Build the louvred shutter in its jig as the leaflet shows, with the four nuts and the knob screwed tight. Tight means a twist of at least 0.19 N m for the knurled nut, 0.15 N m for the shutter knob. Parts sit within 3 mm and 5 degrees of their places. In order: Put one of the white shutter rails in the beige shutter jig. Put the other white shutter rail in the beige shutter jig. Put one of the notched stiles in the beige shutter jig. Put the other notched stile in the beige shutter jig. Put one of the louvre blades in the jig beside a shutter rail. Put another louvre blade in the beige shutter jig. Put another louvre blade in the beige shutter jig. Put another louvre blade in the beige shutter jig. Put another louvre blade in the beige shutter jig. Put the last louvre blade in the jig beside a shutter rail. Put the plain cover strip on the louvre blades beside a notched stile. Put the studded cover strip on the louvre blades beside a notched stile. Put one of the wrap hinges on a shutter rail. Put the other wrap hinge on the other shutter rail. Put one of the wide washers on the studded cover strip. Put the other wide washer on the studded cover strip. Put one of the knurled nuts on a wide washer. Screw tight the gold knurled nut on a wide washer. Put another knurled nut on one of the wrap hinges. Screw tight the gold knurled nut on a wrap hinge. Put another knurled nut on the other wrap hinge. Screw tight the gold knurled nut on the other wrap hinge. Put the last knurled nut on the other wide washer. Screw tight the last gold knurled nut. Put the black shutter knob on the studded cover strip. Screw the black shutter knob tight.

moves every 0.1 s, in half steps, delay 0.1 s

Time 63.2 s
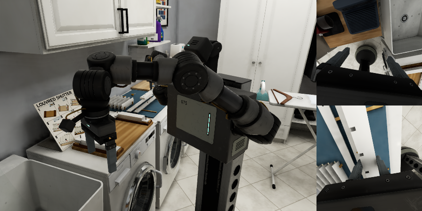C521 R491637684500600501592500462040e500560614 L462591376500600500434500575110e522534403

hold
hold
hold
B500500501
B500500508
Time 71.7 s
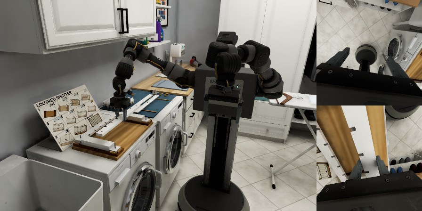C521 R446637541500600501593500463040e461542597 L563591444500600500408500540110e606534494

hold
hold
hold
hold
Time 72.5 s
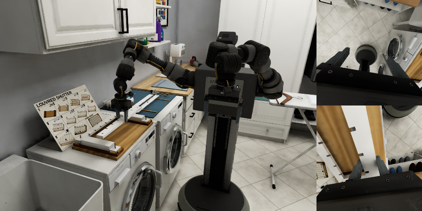C521 R449639540500600500593500463040e461543595 L563591444500600500408500540110e606534494

R551546530
R545546525
R532540518
R519532512
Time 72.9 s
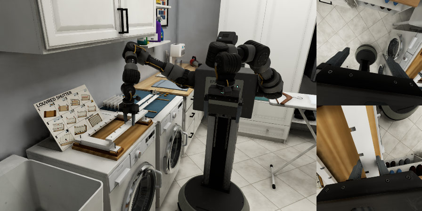C521 R458648545500600500593500462040e458547599 L563591444500600500408500540110e606534494

R509518505
hold
hold
hold
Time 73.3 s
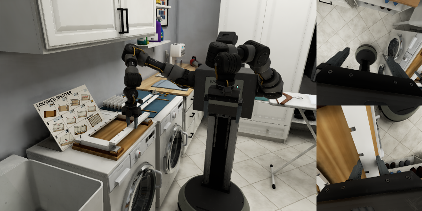C521 R461652547500600500593500462040e457549599 L563591444500600500408500540110e606534494

R500500500
R498504500
R500508502
R500510502
R502510500
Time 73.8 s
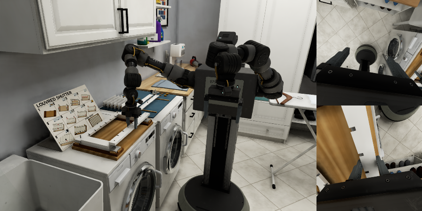C521 R461653547500600500593500462040e457550599 L563591444500600500408500540110e606534494

R500510500
R500506500
hold
hold
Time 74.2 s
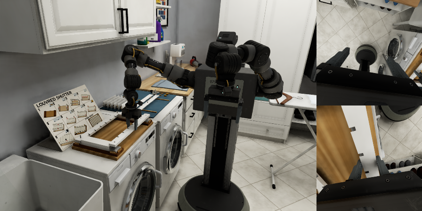C521 R461655547500600500593500462040e456551598 L563591444500600500408500540110e606534494

hold
R504500498
R504502498
R504510498
R502516500
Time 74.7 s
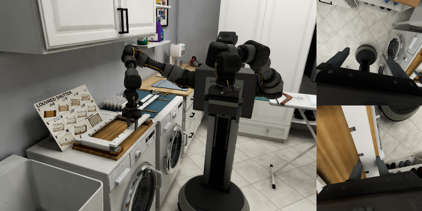C521 R461656547500600500593500462040e456551598 L563591444500600500408500540110e606534494

R502520500
R502518500
R502516500
R500512498
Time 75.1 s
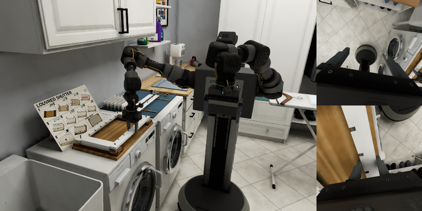C521 R461659547500600500593500462040e455553596 L563591444500600500408500540110e606534494

R500508498
hold
hold
hold
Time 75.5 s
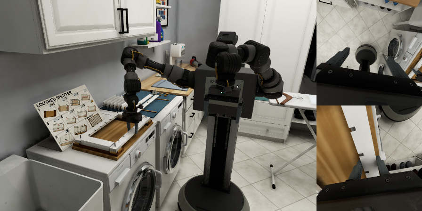C521 R461661547500600501593500462040e455554595 L563591444500600500408500540110e606534494

R502500500498500500514
R502500500498500500508
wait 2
R500500500
hold
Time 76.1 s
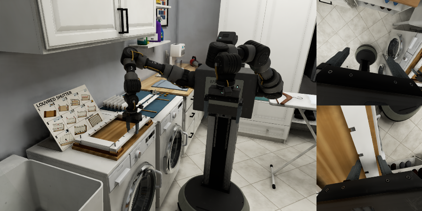C521 R461661547500600500593500462048e455554595 L563591444500600500408500540110e606534494

R500488500
R500468500
R505452491
R510446479
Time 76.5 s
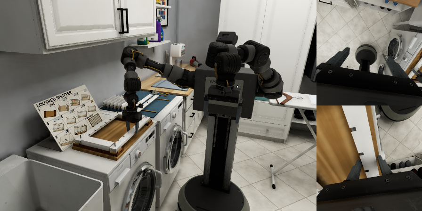C521 R461659547500600500593500462048e456553597 L563591444500600500408500540110e606534494

R519450454
R533464423
R541478402
R547490393
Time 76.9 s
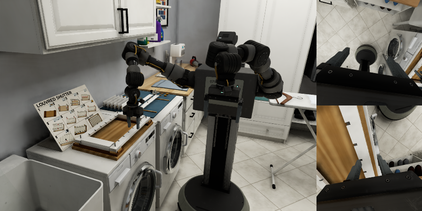C521 R465649538500600500593500462048e460545590 L563591444500600500408500540110e606534494

R546496401500500500474e525500404
R540500414e515518423
R527500443e505522452
R511500473
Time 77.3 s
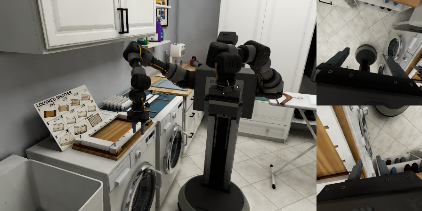C521 R474648518500600501593501462035e465544569 L563591444500600500408500540110e606534494

hold
R500500500
hold
hold
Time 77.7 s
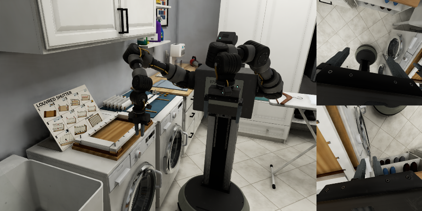C521 R475648514500600500593500462022e465546567 L563591444500600500408500540110e606534494

hold
B500500498
B500500492
B500500484
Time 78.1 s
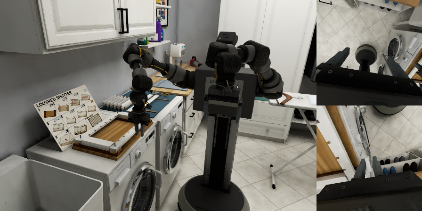C521 R475648514500600500592500462022e465546567 L563591444500600500408500540110e606534494

B500500475
R498500504 B500500466
L498500502 B500500457
B500500451
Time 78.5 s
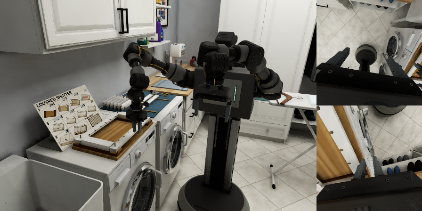C521 R470648525500600500589500455022e464546576 L551591448500600500412500547110e600534494

L498498504 B500500444
R500500502 B500500438
B500500431
L500500502 B500500426
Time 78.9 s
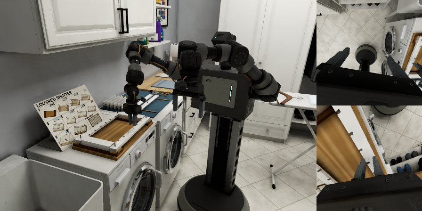C521 R461648550500600500580500441022e464546600 L528591460500600500421500561110e585535497

B500500422
R502498502 L500500502 B500500419
R502498502 B500500416
B500500414
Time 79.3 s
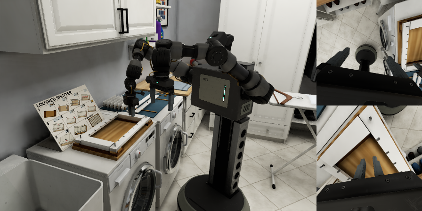C521 R456648585500600500565500424022e470546632 L501591482500600500437500578110e565535505

B500500413
B500500413
B500500415
B500500417
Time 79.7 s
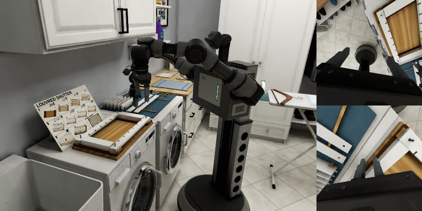C521 R460648623500600500544500410022e485546665 L478591512500600500458500591110e546535519

B500500419
B500500424
B500500427
B500500433
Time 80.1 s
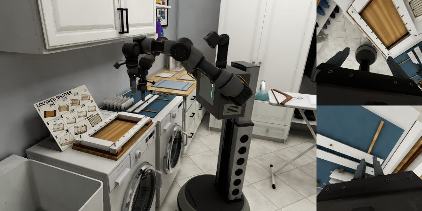C521 R472648657500600500522500402022e507546692 L464591545500600500480500598110e531535536

B500500439
B500500446
L500500496 B500500452
R498500498 B500500461
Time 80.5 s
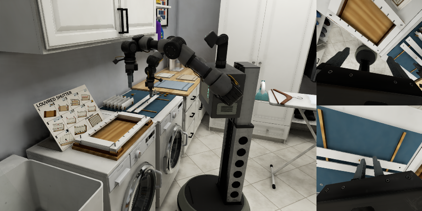C521 R486648679500600500505500400022e527546709 L459591570500600500497500600110e523535551

R498500496 B500500469
B500500478
L498500496 B500500486
R498498496 L499500494 B500500495
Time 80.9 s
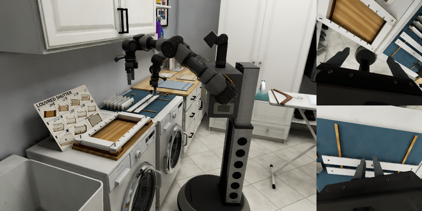C521 R493648689500600500497500400022e539546716 L458591583500600500506500600110e520535559

B501500505
L500500498 B502500517
B502500529
R498500498 L498500496 B503500539
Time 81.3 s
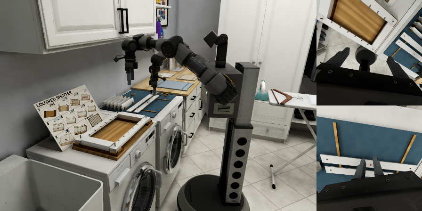C521 R491648686500600500499500400022e537546716 L458591579500600500503500600110e520535558

R498500496 B504500548
B505500558
L500500496 B505500565
R498498498 L500500496 B505501572
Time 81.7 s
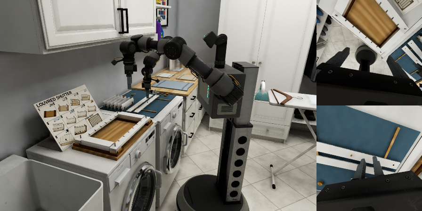C521 R476648667500600500514500401022e519546705 L459591556500600500489500599110e523534546

B506501577
B506501581
B507501581
B507501583
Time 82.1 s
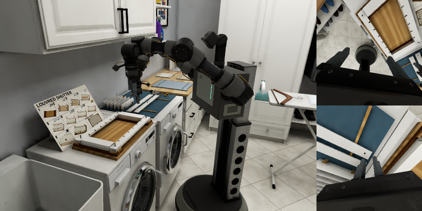C521 R459648635500600500535500406022e494546682 L468591523500600500467500594110e532534528

L502500498 B507501581
B506501580
B506501576
B505501570
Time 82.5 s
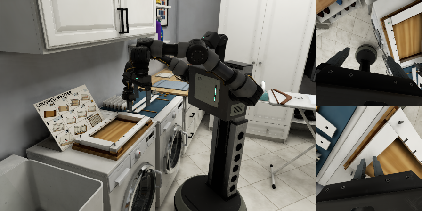C521 R449648599500600500556500417022e472546652 L484591492500600500446500584110e546534511

B505501562
L500498504 B504501554
B504501545
B503501535
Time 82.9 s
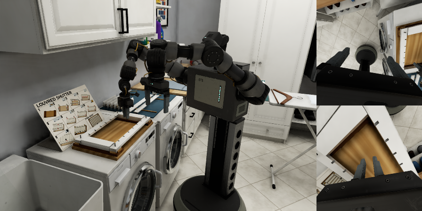C521 R448648570500600500570500428022e461546625 L501591471500600500432500573110e559534500

R500500504 B502500525
L498500502 B500500513
R499500506
L497498506
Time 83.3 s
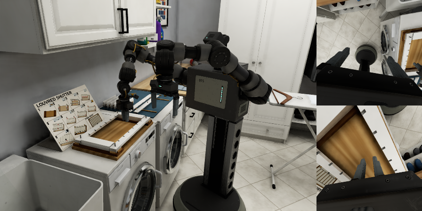C521 R449648561500600500574500433022e457546614 L507591464500600500428500569110e565534497

hold
L500500500
hold
hold
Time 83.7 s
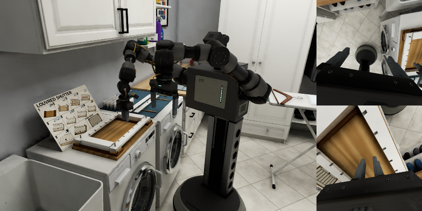C521 R449648561500600500574500433022e457546614 L507591465500600500428500569110e565534498

hold
hold
R494500521500498500500
R485500543500496500500
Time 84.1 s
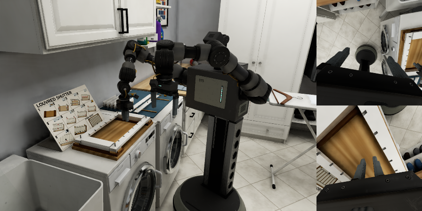C521 R449648562500600500574500433022e457546614 L507591465500600500428500569110e565534497

R476500566500496500500
R469500579500494500500
R463500598500492500500
R459500610500492500500
